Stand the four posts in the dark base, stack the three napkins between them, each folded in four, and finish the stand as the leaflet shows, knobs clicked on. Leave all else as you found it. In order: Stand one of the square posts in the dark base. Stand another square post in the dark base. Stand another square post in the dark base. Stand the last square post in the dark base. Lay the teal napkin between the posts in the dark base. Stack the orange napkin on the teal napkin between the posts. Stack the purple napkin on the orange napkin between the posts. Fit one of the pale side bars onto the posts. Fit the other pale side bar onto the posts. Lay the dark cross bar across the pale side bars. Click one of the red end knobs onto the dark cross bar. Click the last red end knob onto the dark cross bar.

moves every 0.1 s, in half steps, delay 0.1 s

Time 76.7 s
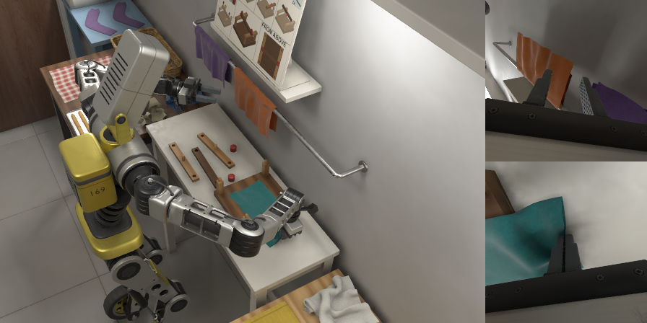C543 R545864541494599510547512413001e512784479 L489797648596500472528500596044e366795678

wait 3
R500506500
hold
hold
R500502500496500499530
R500498500492500497500
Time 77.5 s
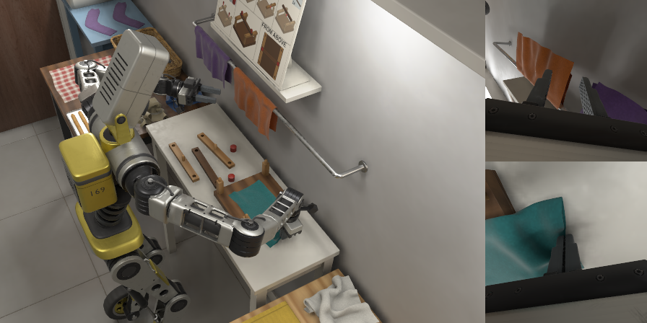C543 R545864541494599510547512413001e512784479 L489797648596500472528500596044e366795678

R502496498491500495500
R499494504493500495500
R495494509
R492496511
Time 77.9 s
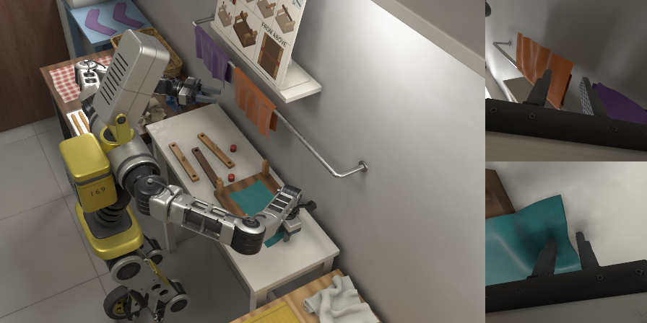C543 R545863542497600505547506412031e513783480 L489797648596500472528500596044e366795678

R495500509
hold
hold
hold
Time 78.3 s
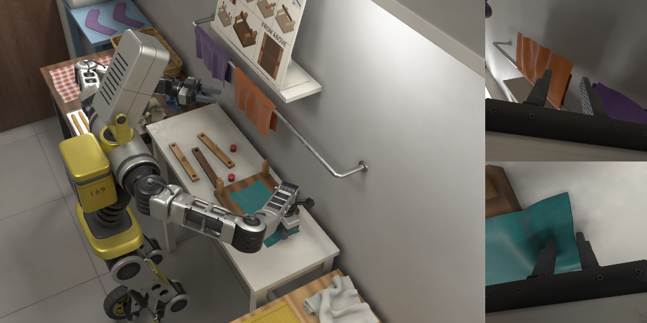C543 R544863543497600504547505412031e513783481 L489797648596500472528500596044e366795678

R500504500
R500508500
R500508500
R500508500
R500510500
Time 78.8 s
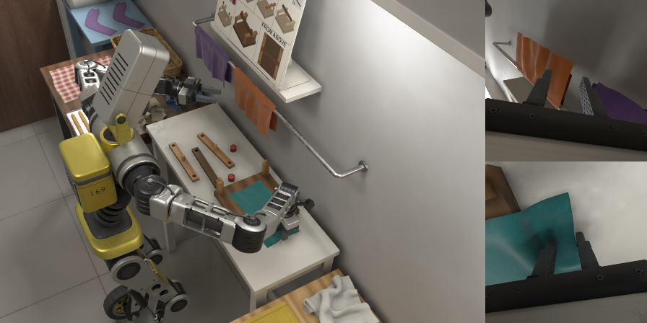C543 R544864543497600504547505412031e513783482 L489797648596500472528500596044e366795678

hold
hold
R500508498
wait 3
R500506498
hold
hold
R500506500500500500491
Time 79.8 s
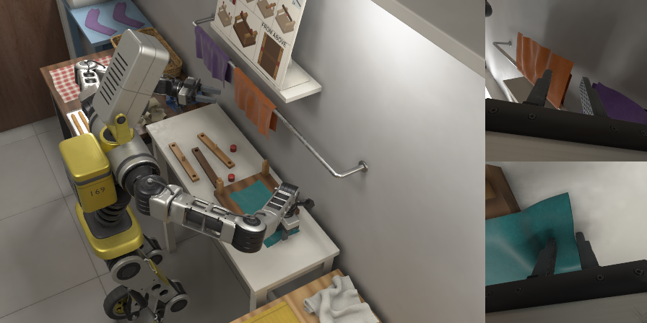C543 R544864543497600504547505412031e513783482 L489797648596500472528500596044e366795678

R500508500
hold
R500508498502500500494
hold
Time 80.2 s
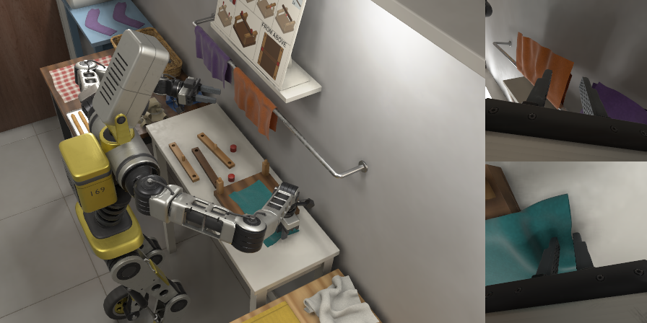C543 R544864543498600504547505412022e513783482 L489797648596500472528500596044e366795678

hold
hold
hold
hold
R498506500
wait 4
R498506498500500500493
R498508498
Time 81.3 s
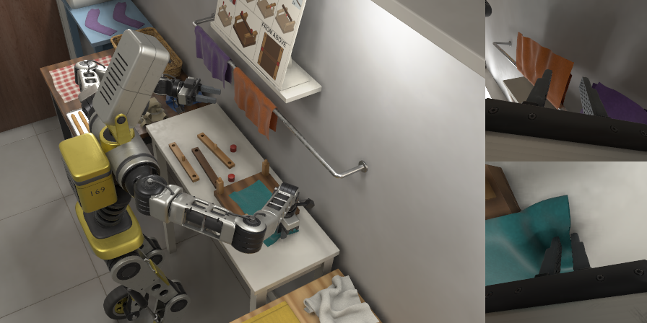C543 R544864543498600505547505412016e513783481 L489797648596500472528500596044e366795678

hold
R500508500500500502496
hold
R498508498498500500497
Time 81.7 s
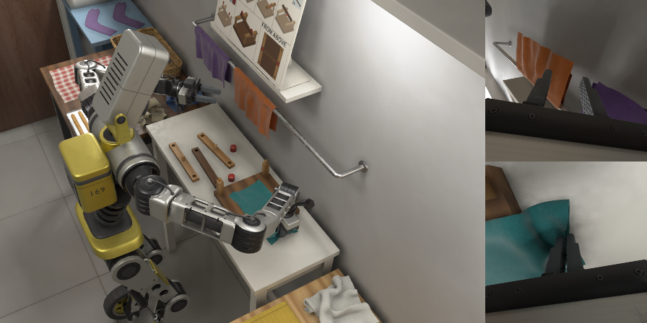C543 R544864544497600505547506412005e513783481 L489797648596500472528500596044e366795678

hold
hold
R499510496
R499508496500500502497
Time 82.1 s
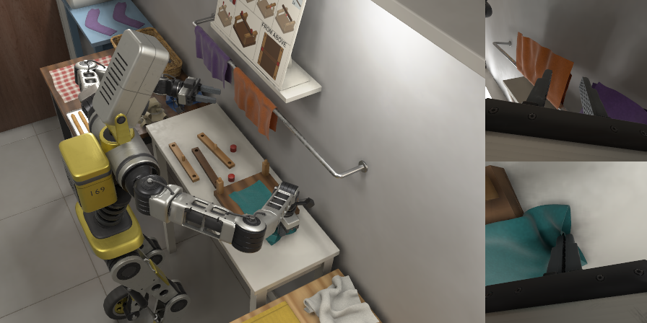C543 R544863544498600505547505412002e513783482 L489797648596500472528500596044e366795678

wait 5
R501510496
hold
hold
hold
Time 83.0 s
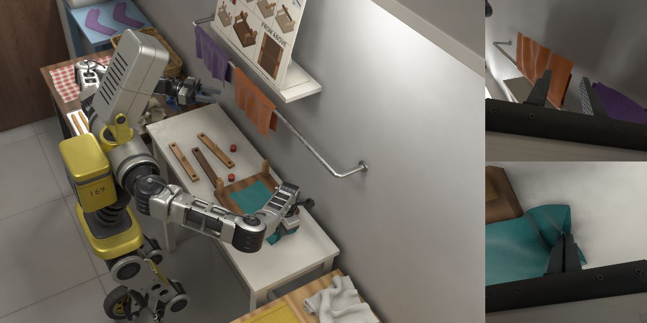C543 R544863544497600505547506412001e513783482 L489797648596500472528500596044e366795678

hold
R499506494496500497500
R501500494493500495500
R503496490493500495500
R503492490492500497500
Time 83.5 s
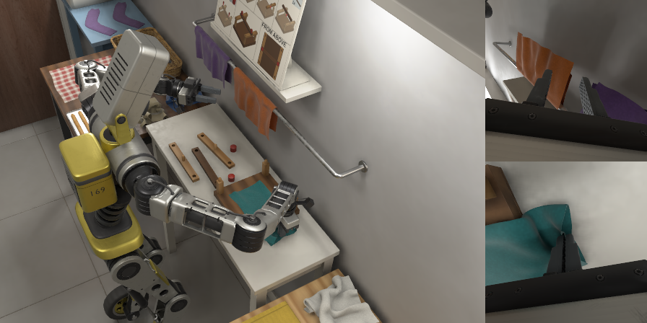C543 R544863543499600502547502412001e513783482 L489797648596500472528500596044e366795678

R506492487496500497500
R508496485
R509500483
R506502485
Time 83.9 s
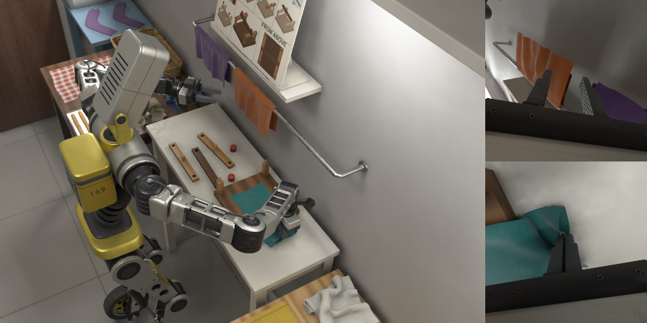C543 R546862540501600500548499412001e513782481 L489797648596500472528500596044e366795678

R506504487
R505504491
R503502494
R503502496
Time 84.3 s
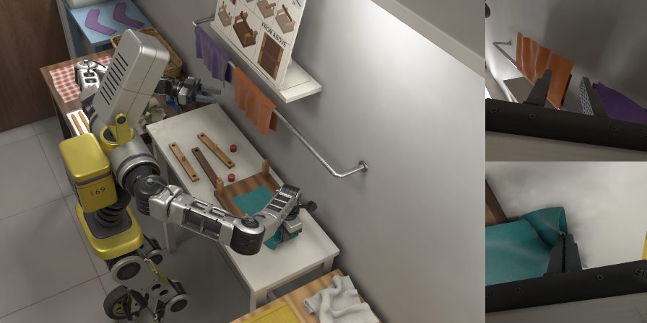C543 R547862538500600500548500412001e512782479 L489797648596500472528500596044e366795678

hold
hold
hold
R500496500
R500494502
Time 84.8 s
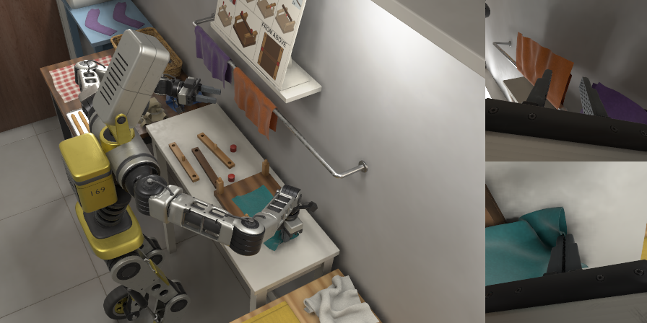C543 R547862537501600500548499412001e512782479 L489797648596500472528500596044e366795678

R500490502
R498486502
R498482502
R498482502
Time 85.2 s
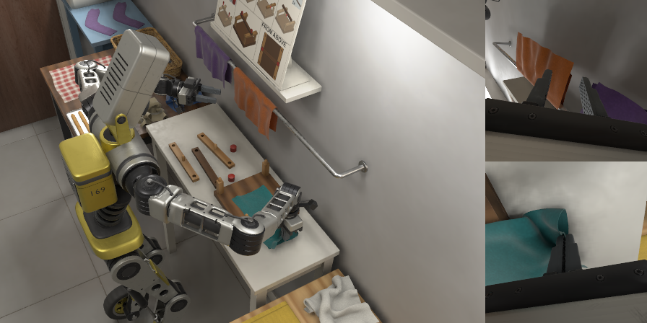C543 R547860538501600500548499412001e512782479 L489797648596500472528500596044e366795678

R500482502
R500482502500500502500
R499482504
R500486502
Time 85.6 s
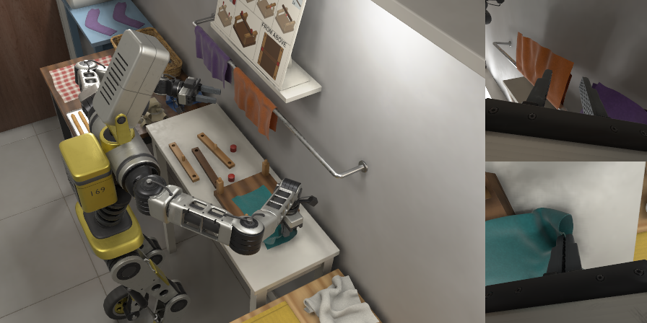C543 R546856538500600500548500412001e512781478 L489797648596500472528500596044e366795678

R500490502
R500492500
hold
R500498500
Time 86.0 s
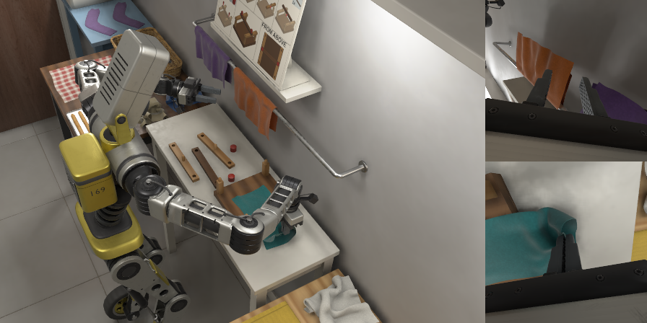C543 R546854538500600500548500412001e512780478 L489797648596500472528500596044e366795678

hold
hold
R500504500
R500508498
R501512496
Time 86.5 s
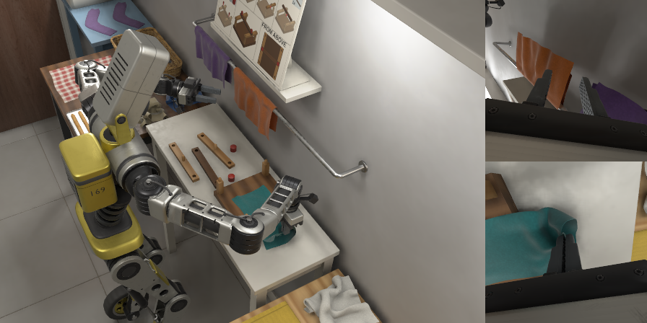C543 R546854538500600500548500412001e512780478 L489797648596500472528500596044e366795678

R501514496
R501516496
R501518496
R501518496
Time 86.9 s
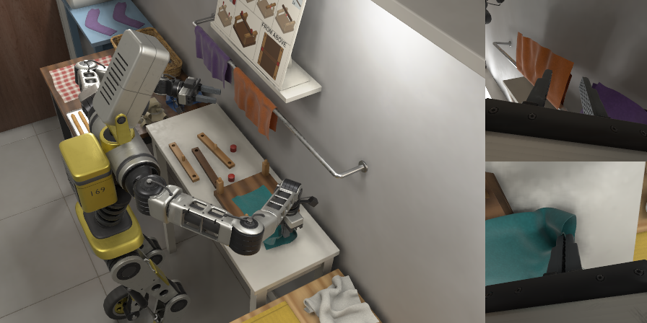C543 R547857538500600500548500412001e512781478 L489797648596500472528500596044e366795678

R501516496
R501512496
R500508498
hold
